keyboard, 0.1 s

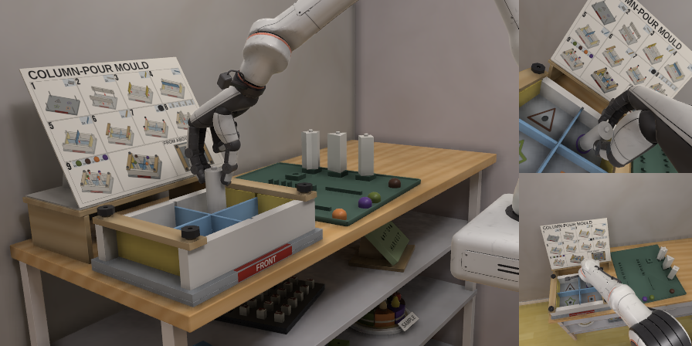R -101 283 1181, 0 100 0, -78 0 62, 31, tips 22 40 176, 33 94 178, 9 91 177, -15 61 80, -31 60 72. Base. Camera 426, -1 23 97, 100 4 0

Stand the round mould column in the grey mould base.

> d2 w1 x15
